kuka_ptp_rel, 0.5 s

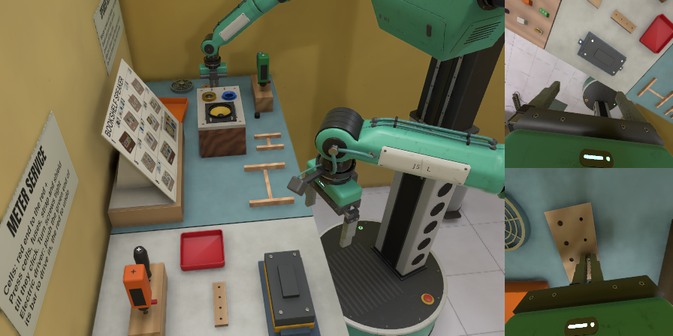R joints 14 59 -46 40 91 -49 -103, 360 -760 28, 0 0 -100, -93 36 0, 8. L joints 54 52 -64 105 68 -91 48, 550 289 333, 0 0 -100, 0 -100 0, 110. Torso joints 929. Base. Camera 938 737 963, -34 -68 -65, -89 46 -1

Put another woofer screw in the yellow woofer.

R: PTP_REL {A1 -4.69, A2 12.64, A3 -0.36, A4 21.08, A5 -0.28, A6 -0.76, A7 9.53}
R: GRIP(0.0)
L: PTP_REL {A1 -0.04, A2 0.00, A3 -0.01, A4 -0.10, A5 -0.01, A6 0.07, A7 -0.09}
